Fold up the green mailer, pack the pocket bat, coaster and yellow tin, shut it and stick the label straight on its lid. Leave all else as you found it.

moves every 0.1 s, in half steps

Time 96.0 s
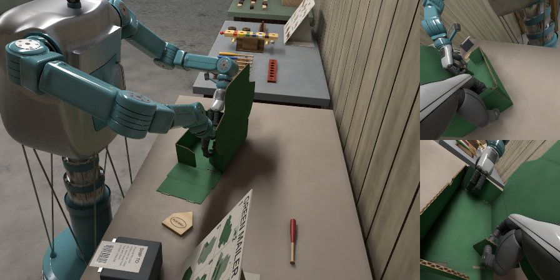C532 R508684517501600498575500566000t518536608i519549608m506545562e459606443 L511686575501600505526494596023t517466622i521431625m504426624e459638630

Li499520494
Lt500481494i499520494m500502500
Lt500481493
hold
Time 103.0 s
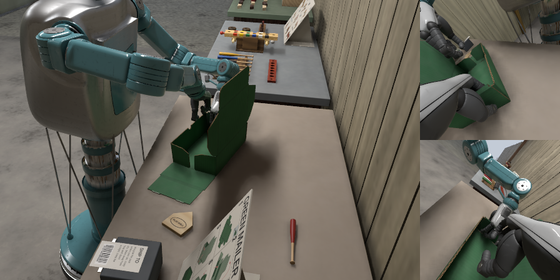C532 R496664548500600500549500587017t517524606i517570608m506543574e466589461 L511688575501600504526496596004t516455621i522439625m504434622e469645644

hold
L499508502
R500500500
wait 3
Rt503512502i503494502m499497502 L500500500500500500500
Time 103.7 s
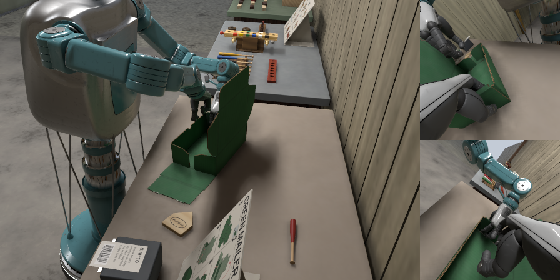C532 R496664547500600500549500587017t517524606i517570608m506543574e466589461 L511688575502600504526496597004t516456621i522439625m504434622e469645644

Rt502511503m499501506
Rt502512502i503494502m500501507
Rt502513501i502494502m500502507
Rt502513500i502494502m500500505
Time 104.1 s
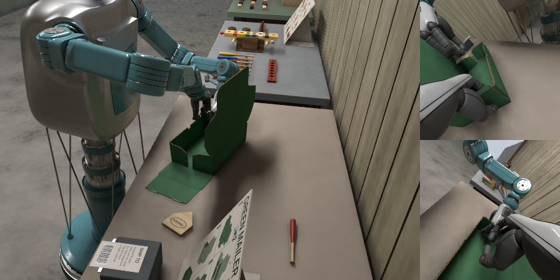C532 R496664547500600500549500587001t519537609i521563611m506543581e466589461 L511688575502600504526495597004t516456622i522439625m504434622e469645644

Rt501513500i501494501m500499504
Rt500511501i500494501m500499504
Rt499507503i499494501m500499504 Lt502476489
Rt499505504m500499504
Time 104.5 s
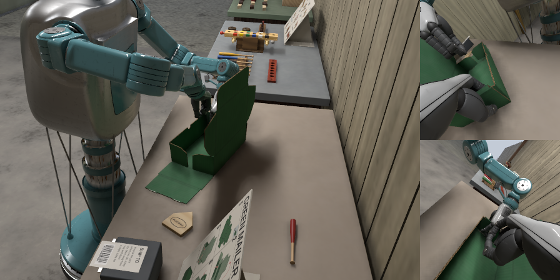C532 R496664547500600500549500587000t520549612i522559614m506542587e466589461 L511688575502600504526495597004t516456622i522439625m504434622e469645644

Rt499503504i500494501m500499504
Rt499502503m500499504
Rt499501503i500494501m500499504
Rt498501502i499494500m500499504
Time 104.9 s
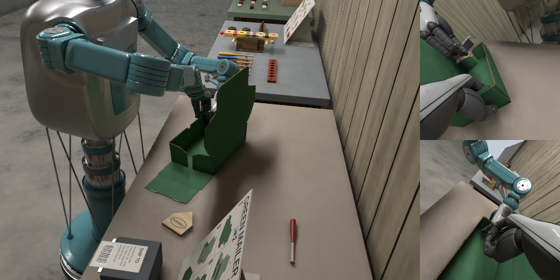C532 R496664547500600500549500587000t519548618i522559618m506541591e466589461 L511688575502600504526495597004t516456622i522439625m504434622e469645644

R497502516498502499500t498501501i499494500m500500504 L500502500
R491504545494504498500t498501501i499494500m500500504 L500504500
R487506575493506496500t499499502i500494500m500500504 L500506500
R484508594491508495500t499498503i500494500m500500504 L500508500
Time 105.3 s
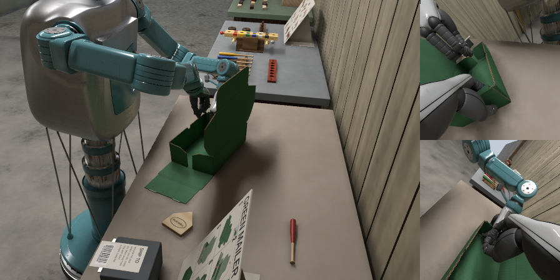C532 R495665556501600497551502586000t518545621i521556621m506541594e470592469 L511688575502600504526495597004t516456622i522439625m504434622e469645644

R482508602490508494500t498498502i499494500m500500504 L500510500
R481510604488508493500i499494500m500500504e527516617 L500512500
R485524587491508492500i499494500m500501504e515532601
R492554556494506495500m500501505e497568563
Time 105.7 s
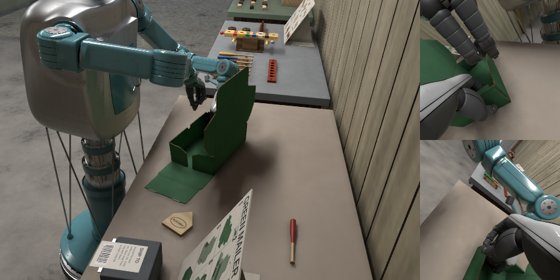C532 R491668576505599488556507583000t517540624i521552622m506540597e476597491 L511688575502600504526496597004t516456622i522439625m504434622e469645644

R504562524t499503499i500497500e487582525 L500512500
R517544501i500498500m499501504e484566497
R525522489m499501504e489542485 L499512502
R524510487m500501504e492524485 L497512503
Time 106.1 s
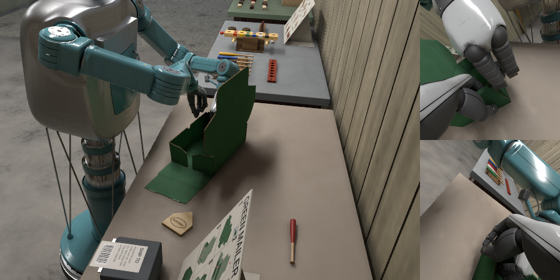C532 R494677578506599487557507582000t517540624i521551623m505541601e473611493 L511688575502600504526496597004t516456622i522439625m504434622e469645644

R520502488m500501504e495512488 L495514503
R519500490m500501504 L493514505
R524500487m500501504 L492514506
R528500485m500503505 L489516507
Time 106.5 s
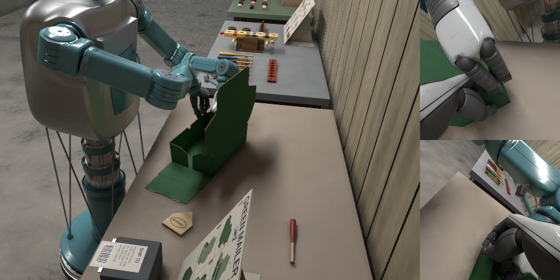C532 R496678577506599488556507583000t516540624i521551623m505540604e472612492 L512688575503600503525496597004t514456622i521439625m504434622e469645644

R530502480m500505506 L485516508t506469481i498527487m500505499
R531502479m499507507 L481516510
R532502480m499509508 L481516510
Rm499510508
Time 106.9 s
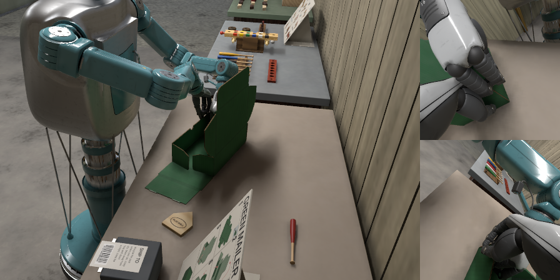C532 R498677576506599488556506583000t517540624i521551623m505540606e472612491 L511688575503600503524496597004t514453621i521437626m504432623e468645645

hold
Rm499510508
Rm499510508
R519502487m499513511
R511502493m499515512 L489516504
R502498501m499516512 L492516501
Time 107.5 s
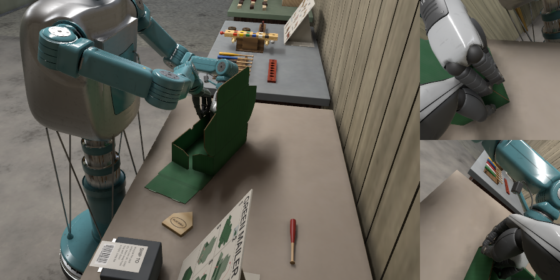C532 R498677576507599488556506583000t517540624i521551623m505542609e472612491 L512688575503600503524497597004t514453621i521437626m504432623e468645645

R495482506m499517511 L494516500
R491462505m499515510 L497516497
R493444486502502504500m499508507
R492440462502500507500m500496503e504460454
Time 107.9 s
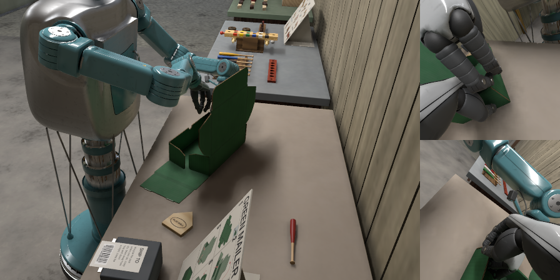C532 R496670576506599488557507582000t516540624i521551623m504559622e473609489 L512688575502600503526497597004t515454621i521437626m504431623e469645644

R493456431505500509500m500493501e493466424
R492478413507502511500m501493499e480480405
R502490405508502512500m500495499e470486402 Lt505472483m500508497
R517492408507502511500
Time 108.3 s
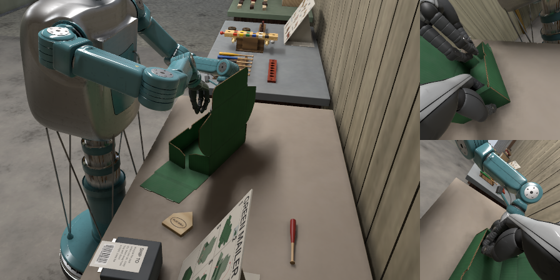C532 R494664559499600493557507582000t516540624i521551623m504552622e470604471 L512688575502600503526497597004t515454621i521437626m504431623e469645644

R547492422
R569496440502500504500
R570496457
R557498469
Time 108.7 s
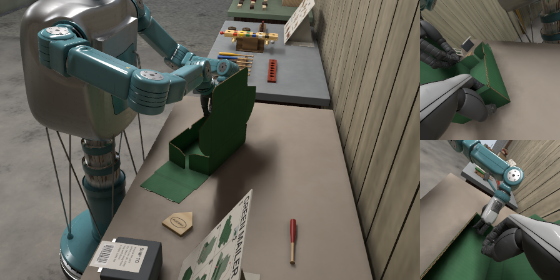C532 R505662546496600495557507582000t516540624i521551623m504550622e466601463 L512688575502600503526496597004t515454621i521437626m504432623e469645644

R538498482
R523500491
hold
hold
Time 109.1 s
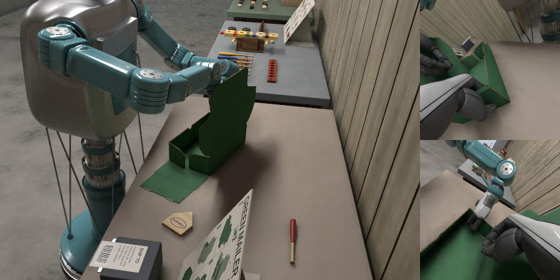C532 R511662543496600495557507582000t516540624i521551623m504550622e466600463 L512688575502600503526496597004t515454621i521437626m504432623e469645644

hold
R510506522500502500500
R522510545500504500500
R533512567500506500500e530504567
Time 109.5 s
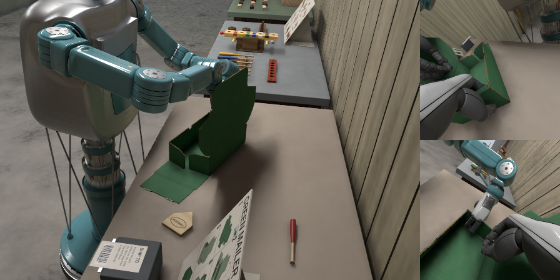C532 R513663548496600495559507581000t516540624i521551623m504550622e468601467 L512688575502600503526496597004t515454621i521437626m504432623e469645644

R538512573e531506581
R541514576500504500500e526506584
R539518572 L499516502
R530526551
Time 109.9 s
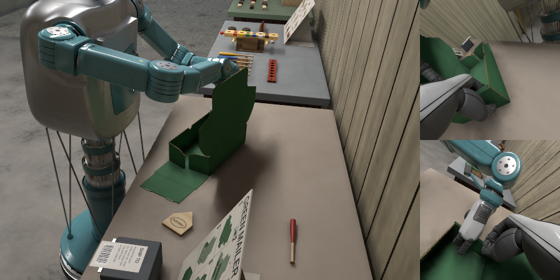C532 R521666563495600495561507579000t516540624i521551623m504550622e474603484 L512688575502600503526496597004t515454621i521437626m504432623e469645644

R518530528
R508528509
R502524501 L499518502
R500522494 L499520502
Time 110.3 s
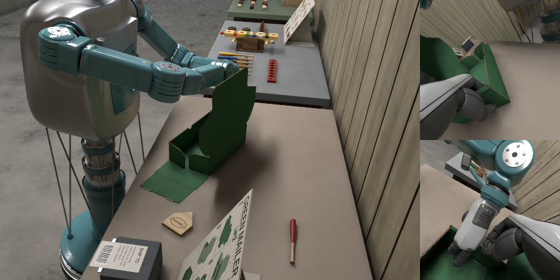C532 R523671567495600495561507579000t516540624i521551623m504550622e474606490 L512688575502600503526497597004t515454621i521437626m504432623e469645644

R499520492
R498524490t500506499m501500500 L499522502
R496530489t500509498m501500500
R496534486t501511497 L499524502
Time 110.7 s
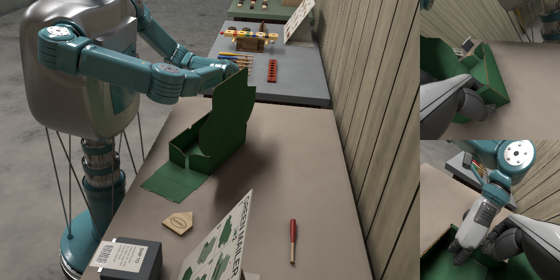C532 R523672566497600496561505579000t516540624i521551623m505551621e473607489 L512688575502600503526497597004t515454621i521437626m504431623e469645644

R495538488t501514496m501499501
R495538488497502503500t501515494m500497501
Rt501516493m500495502
L499524502
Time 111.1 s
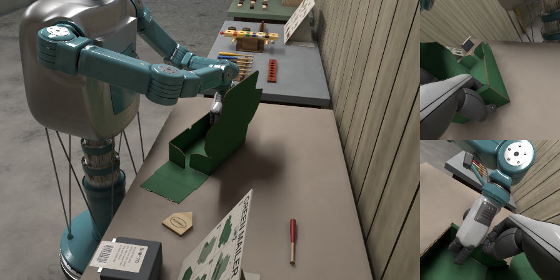C532 R523672566498600496561504579000t516543623i521553624m505552621e473607488 L512688575502600503526497597004t515454621i521437626m504431623e469645644

hold
hold
hold
R493542486
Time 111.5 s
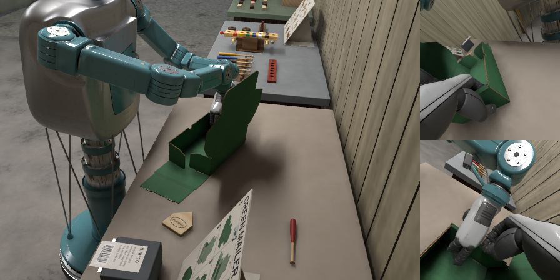C532 R523672566498600496561504579000t516543623i521553624m505550622e473607488 L512688575502600503526497597004t515453621i521437626m504431623e469645644

R494546485 L499526502
R493548484
R493550484t500501500m499500500 L499528502
Rm498500500
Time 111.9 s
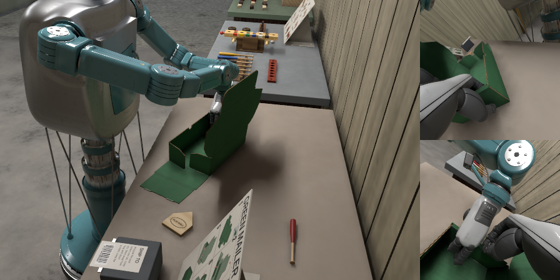C532 R522672566499600496561504579000t515543623i521553624m505550621e473608488 L512689575502600503526497597004t515453620i522437626m504431623e469645644

R493550484
Rt502502500i500496499m498500502
Rt503504499i500493498m500500503
Rt504505499i500490497m501500504
R496534489t500469502i498516500m502489479 L500518500
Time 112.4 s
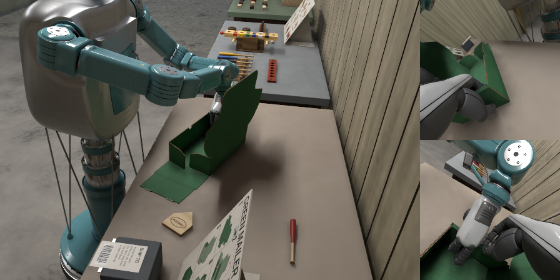C532 R522672566498600497561504579000t515542624i521551624m504549621e473608488 L512689575502600503526497597004t515453620i522437626m504431623e469645644

R498508496t500462501i494529491m502495454 L500504500
R491484492t500471501i494531502 L500498500
R477458478t500490498i496522503m501504474e499466460
R455454454t500504496i498506503m501501493
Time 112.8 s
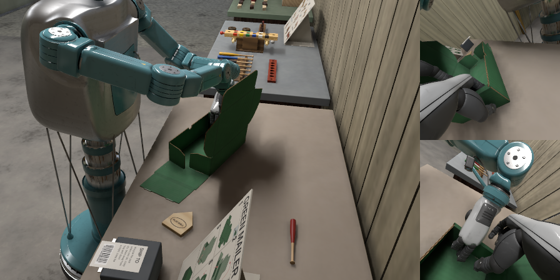C532 R520669564496600495561507579037t516510625i516581624m506543576e473605485 L512688575501600504526496596005t515453620i522437626m504431623e469645644

R440468434500498500500t499495497i499505496m500500499 L499500502500498500500
R435486425499494502500t499497493i499499487m500501500 L499500504500494500500
R435496422499492502500t500502486i500496485 L498500506500492500500
R441500421502490501500t501507485i500499492 L495502509500488500500
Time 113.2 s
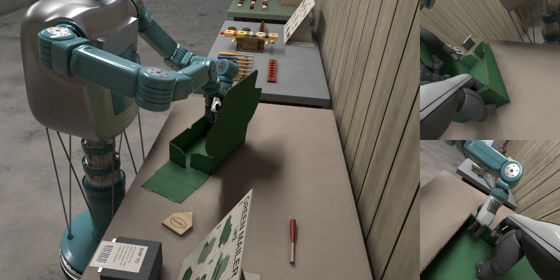C532 R507664549497600494559506581035t515511618i515580613m506543574e468601466 L511688576501600504523496597005t515453620i522437626m504431623e468645645

R450504416503488500500t500503491i501498494e448492412 L492502509500486500500
R464506409505486497500t500502497i500499500e441490414 L491502511502484501500
R473504404505486497500t500510499i502488497m500500498 L491500511503484500500
R483506402507486498500t500501498i500499499m500499500 L491502511501484498500
